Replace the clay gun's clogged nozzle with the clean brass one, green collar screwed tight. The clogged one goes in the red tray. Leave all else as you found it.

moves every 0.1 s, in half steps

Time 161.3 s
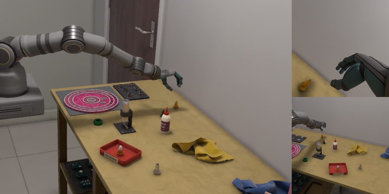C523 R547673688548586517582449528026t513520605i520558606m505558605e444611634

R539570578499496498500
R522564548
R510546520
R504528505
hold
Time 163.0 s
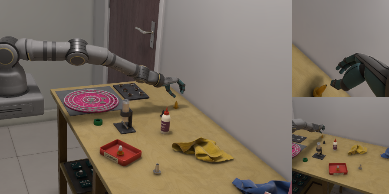C523 R552685698548586517581449529026t513520605i520558606m505558605e445627647

R495524497
R495544497i500501500
R495556497
R496554499
R496542499
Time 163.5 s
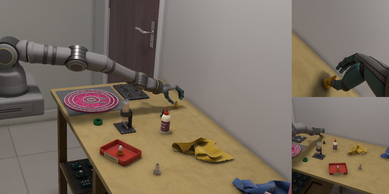C523 R551693698548586517581449529028t512519605i520560606m505560605e445634647

hold
R499510498
hold
hold
hold
Rt500504500i500496500m500497500
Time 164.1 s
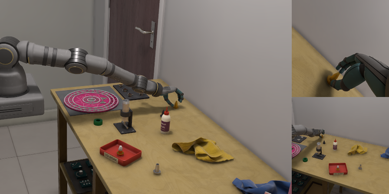C523 R551696698548586517581449529028t512519605i520559606m505560605e445637647

Rt500506500i500494500m500495500
Rt500506500i500494500
Rt500505500i500494500m500495500
Rt500505500i500494500m500495500
Rt500505500i500494500m500495500
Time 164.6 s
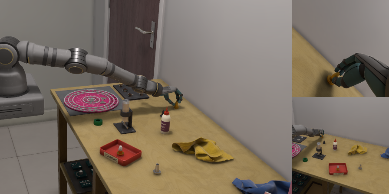C523 R551696698548586517581449529011t513527605i520550606m505552605e445637647

Rt500505500i500493500m500495500
Rt500506500m500495500
Rt500503499i499497499m500499499
Rt501506497i498497498m500498498
Rt501510496i498495498m500496498
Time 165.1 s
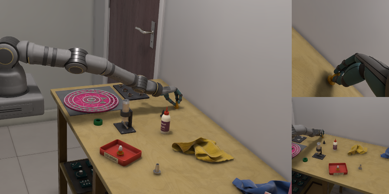C523 R551696698548586517581449529005t513530604i520546606m505550605e445637647

Rt501510496i499495498
R500498500t501509497m500495498
R500494500
R500490500t500506498m500494497
R500480500
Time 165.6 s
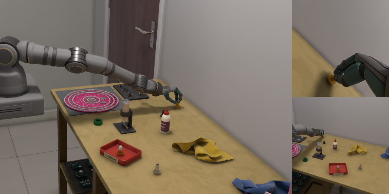C523 R551695698548586517581449529001t513534603i520544605m505550605e445636647

R500472500
R502464499
R500462500
R499470498
hold
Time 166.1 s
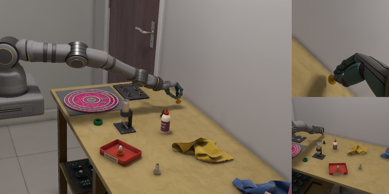C523 R551689698548586517581449529001t513533603i520544605m505550605e445630646

hold
hold
hold
R500484500
R499466496
R487438485500494500500t499505499i499499500m500494497
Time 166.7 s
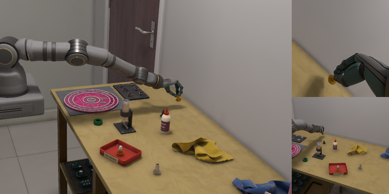C523 R551686698548586517581449529001t513533603i520544605m505550605e445627645

R471418465499488502500
R449416440498480507500
R430424423496474509500t501506498i499497499m500497499
R416440410496470509500i500496499
R409448403495466510500t501497501i501499500m500502502
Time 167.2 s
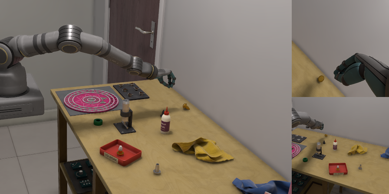C523 R541672686542588522578452540000t512537603i519543605m505545603e442609626

R409456402495464510500t500499502i501498500m500499502
R408458400495464510500
R408458400495464510500t500502501m500496501
R408458400492464509500t501503499i499498499m500499499e421474400
R418464411492468509500t501508497i498496499m500497498e428476423
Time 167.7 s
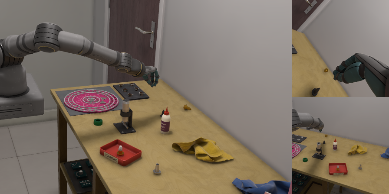C523 R520662664530592527567460562000t512535605i520542605m505544605e428601600

R446476443495478506500t501506498i499497499m500498499e451484454
R473488472t501504499
hold
Rt501504499i500499500
hold
Ri500501500
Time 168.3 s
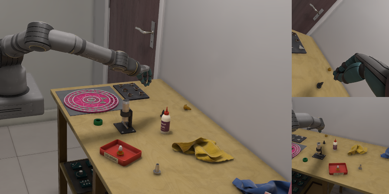C523 R515660659526592528563462567000t512536605i520541605m505543605e422599595

Rt501504499
hold
hold
hold
Rt501504499
hold
hold
hold
Rt501503499
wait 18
Ri501501500
hold
hold
hold
Rt500503499
hold
hold
hold
Ri500501500
hold
Rt501504498
hold
hold
Rt501505499m500498499 B501499500
B506492500
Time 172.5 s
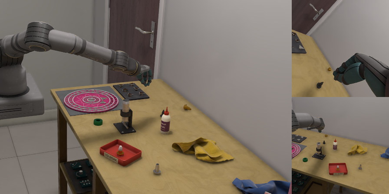C523 R515660659526592528563462567000t512535604i520540605m506543605e422599595

B515481500
B522471500
Rt501504498 B524470500
B518478500
R497498503
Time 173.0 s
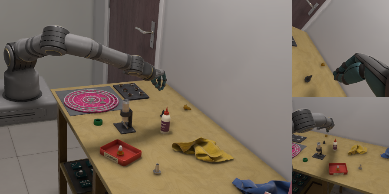C523 R529661652526593528564462567000t512535604i520540605m506543605e436599588

Rt501505499
hold
hold
hold
Rt501504498
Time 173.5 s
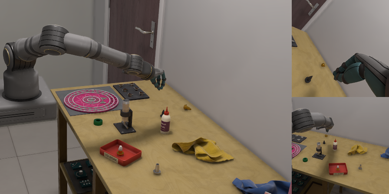C523 R529660652526592528564462567000t512535604i520540605m506543605e436599587

hold
hold
Rt501505499
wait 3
Rt501504498
Rt501504499
hold
Ri500502500
Rt500502499i501505501m499498499
Rt500490502i503517504m499492491
Rt499475502i499534503m499489477
Rt498460499i496539500m499493465
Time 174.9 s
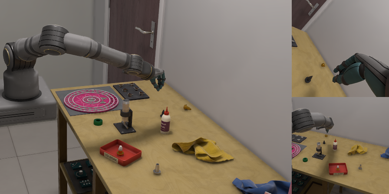C523 R529660652526592528564462567007t512525606i522556608m504535594e436599587

Rt501471499i492533496m501500470
Rt502477496
Ri496509497
Rm500502497
hold
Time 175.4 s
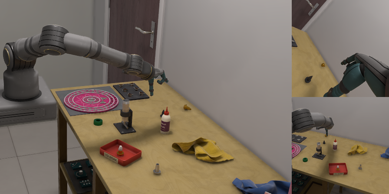C523 R529660652526592528564462567057t513491604i514587604m505535565e436599587

hold
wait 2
R507502510495498497500t500509501i499496501
R517504524490496495500t500515501i499490501
R531506543483492490500t500516501i500489501
R540508559475488486500t500513500i500488500
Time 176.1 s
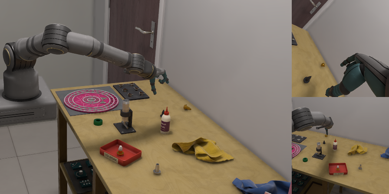C523 R531661655528593524561463570042t513503604i513579605m505536563e439599591

R547510568470486484500t500512500i500488500
R550512571469484480500t500506500i500488500
R550512573471484479500t500505500i500495500
R550512573470482477500t500499500
R550512573472482475500t500503500i500496500m500500499
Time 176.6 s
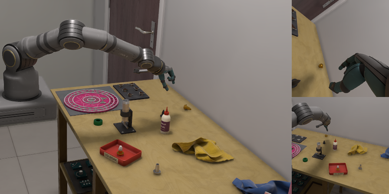C523 R541663668538592509548472583025t513513604i513567605m505537563e449599607

R550514571472482475500t500501500i500498500
R550514571474482474500t500502500i500498500
R550514571475480472500t500506499i500493499m500500499
R549514569475480472500t500501500i500498500m500500501
R549514569477480469500i500501500
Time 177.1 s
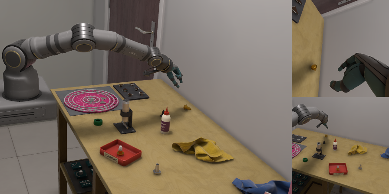C523 R552666683554584498532482593018t513517604i513561605m505536561e456606622

R549514569478478469500m500500501
R547514568480478468500
R539512555484482473500t500499500
R531510541488486479500
R517506524
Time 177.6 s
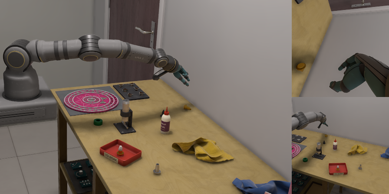C523 R561668695569573496517489598022t513515604i513564605m505536562e459620636

R509504510496496493500
hold
hold
hold
hold
R500508500e498508501
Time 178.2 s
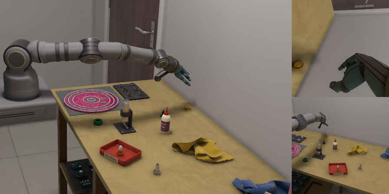C523 R563669697572569496513491599022t513515604i513564605m505536562e459622638

R500522500e500524500
R500542500e501542502
R500558500e500556500
R499562498e500558500
R500558500e500558500
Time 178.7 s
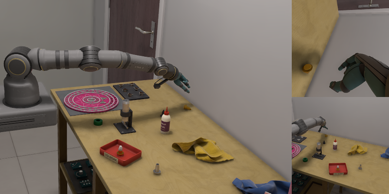C523 R563679697572569496513491599022t513515604i513564605m505536562e459630638

R499552498e500552500
R500552500e500554500
R500548500e500550500
R500544500e500546500
R499538498e500540500
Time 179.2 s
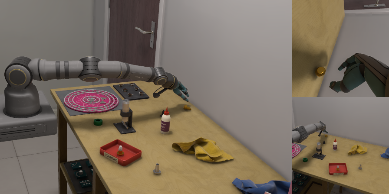C523 R563689697572569496513491599022t513515604i513564605m505536562e459641638

R499526498e499532498
hold
hold
hold
hold
R500510500500498500500
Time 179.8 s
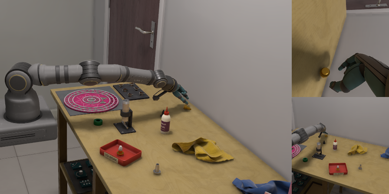C523 R563692697572569496513491599022t513515604i513564605m505536562e459645638

R498520499
R498534499
R498542499500498500500
R499538498
R500530500
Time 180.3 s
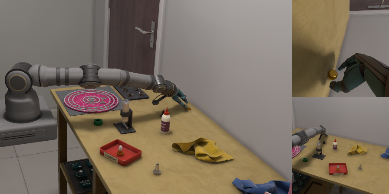C523 R563698697572569497512491599022t513515604i513564605m505536562e459649638

R499516498
hold
R500502500
hold
hold
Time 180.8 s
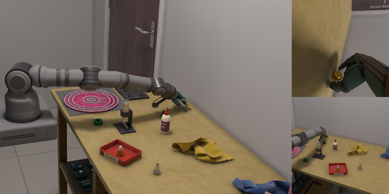C523 R563700697572569497512491599022t513515604i513564605m505536562e459651638

hold
Rt500505500i500495500
hold
Rt500505500i500495500
Rt500504500i500495500
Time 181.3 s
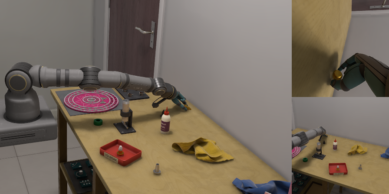C523 R563700697572569497512491599015t513520604i513559605m505536562e459651638

Rt500504500i500495500
Rt500504500i500495500
Rt500504500i500495500
Rt500504500i500495500
Rt500504500i500495500
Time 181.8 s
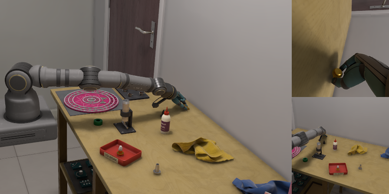C523 R563700697572569497512491599006t513525604i513552606m505536562e459651638

Rt500504500i501494500
Rt500501500i500498500
Rt500505499i501494498m500500499
R499498498t501506498m500500497
R499494498t500508498i501492498
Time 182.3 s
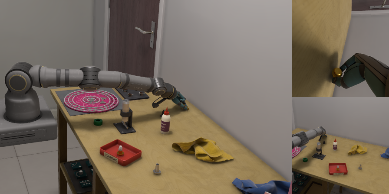C523 R563700697572569497512491599003t513527605i513549605m505536561e459651638

R499488498t501508498m500500497
R500480500m500500497
R500476500
R500472500m500500497
R499476498
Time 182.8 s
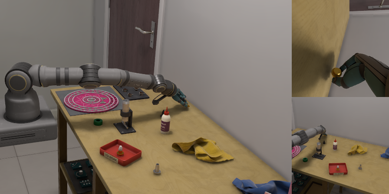C523 R563696697572569497512491599003t513527605i513549606m505537556e459648638

Rm500500498
R499492498
Rt500507498i501494498m500501498
R500498500m500501499
Rt499497501i499502501m500500508
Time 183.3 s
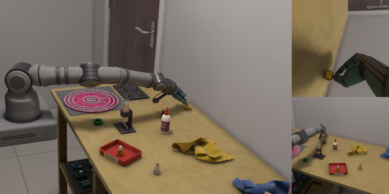C523 R563695697572569497512491599000t513533603i514543604m505537555e459647637

Rt500500501i500499501m500499508
Rt500501501
Rt500503501
Rt500504500
Rt500503500i500498499
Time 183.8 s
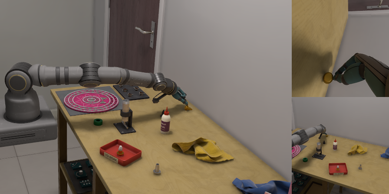C523 R563695697572569497512491599000t513533605i514544606m505536562e459647637

Rt500504498i501494498m500500499
Rm500500498
Rm500500497
Rm500500497
Ri501496499
R500494500t500496501i499505501m500500501
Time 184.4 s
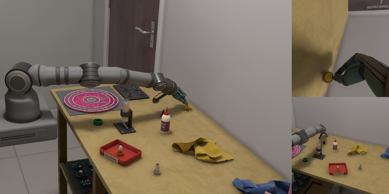C523 R563695697572569497512491599000t513533604i514542605m505537559e459647637

R500492500t500482501i498520501m500500503
R502492499499500498500t500475500i498530500m500500504
R504494499i499524499
R504496499499502496500t500488499
R504496501499502496500
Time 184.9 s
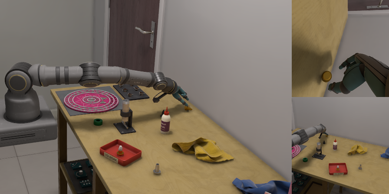C523 R563694697573569497512492599031t512509604i512571606m505536563e459647638

R504498501498502494500
R506498500
R506498498497502497500
R506498498497502497500
R504498499496502495500
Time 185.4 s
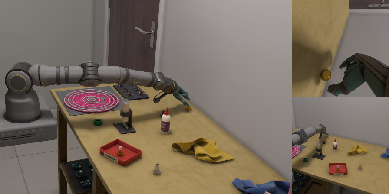C523 R564693697575566495513493599034t512507604i512572606m505536563e459647639

R504498501
R504498501498502494500
R506498500
R506498498497504497500
R504500499497502497500
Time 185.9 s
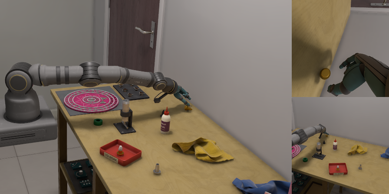C523 R565693697577564493514494599034t512507604i512572606m505536563e459647640

R502508499
R502518499
R500524500
R500526500
R500524500
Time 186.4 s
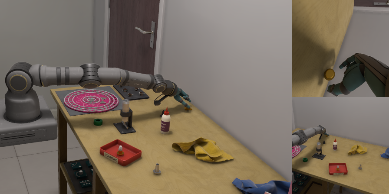C523 R566696697577563492515495599034t512507604i512572606m505536563e459649641

R500522500
R499520498
R499516498
hold
hold
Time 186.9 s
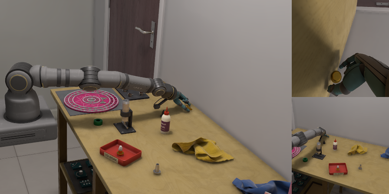C523 R566700697577563492515495599034t512507604i512572606m505536563e459652641

hold
R500500500
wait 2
Rt500502500i500501500
Rt500508500i500495500
Rt500513500i500489500
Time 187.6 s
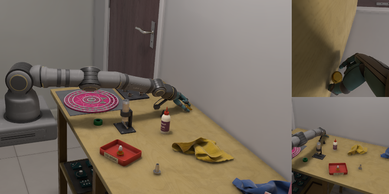C523 R566701697577563492515495599028t513512604i512569606m505536563e459653641

Rt500512500
Rt500509500i500489500
Rt501502500i501495499m500500499
Rt500505499i501492498m500500497
Rt500502500i500497500m500501500
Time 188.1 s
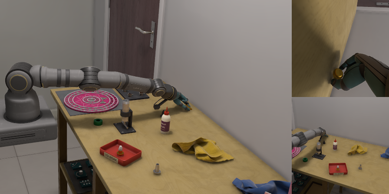C523 R566701697577563492515495599010t513523604i513555604m505537561e459653641

Rt500502500i500497500m500500501
Rt500500501i500501501
Rt500503500i500498500
R500498500t500499500i500501500
R501498502t500499500
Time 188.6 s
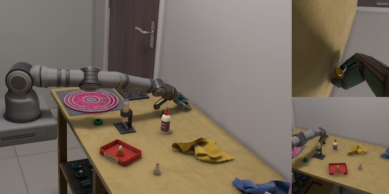C523 R566701697577563492515495599009t513524604i513555605m505537562e459653641

hold
R501500502
hold
R501500502
hold
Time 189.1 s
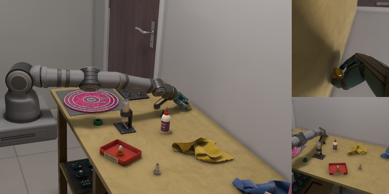C523 R566701697577563492515495599010t513523605i513556605m505537562e459653642

hold
hold
R501498502
hold
hold
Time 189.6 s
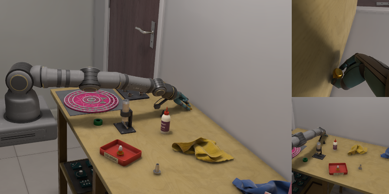C523 R566701698577563492515495599010t513523605i513556605m505537562e458654643

R500500500
hold
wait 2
Rt500504500i500498500
Rt500505500i500496500
Rt500505500i500496500
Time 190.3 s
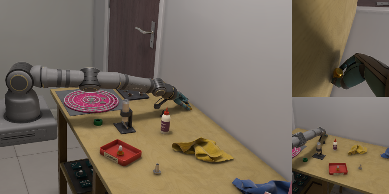C523 R566701698577563492515495599008t513525605i513555605m505537562e458654643

Rt500505500i500496500
Rt500503500
Rt500504499i500496499m500500499
Rt500504498m500500497
R498496501t501506498i501493498
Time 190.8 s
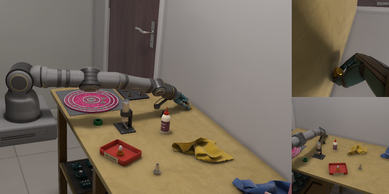C523 R566701698577563492515495599003t513528604i513552605m505537560e458654643

R494494500m500500497
R491490498m500500497
R491490498t500507499
Rm500500498
R498496499t500507498
